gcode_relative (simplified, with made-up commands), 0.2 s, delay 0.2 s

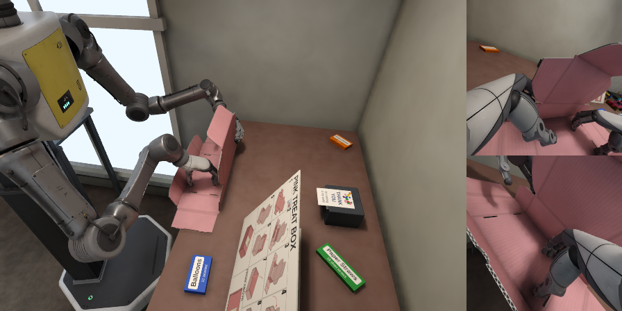R 484 -23 799, 1 1 -100, 99 15 1, 70, tips 12 8 134, 25 94 135, 6 95 136, -11 94 131. L 587 146 877, -29 -84 -46, -94 33 0, 79, tips 11 -3 134, 25 -99 135, 7 -99 135, -11 -99 131. Base. Camera 553 -761 1551, 5 76 -65, 100 -8 -1

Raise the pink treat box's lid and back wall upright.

T1 G91 G1 X0.0 Y0.0 Z0.0 A0.0 B0.0 C0.0 S77.6
T1 M100 (thumb) 0.0 0.0 -1.0
T2 G91 G1 X-2.0 Y-6.6 Z-16.9 A2.7 B-4.2 C5.3 S78.5
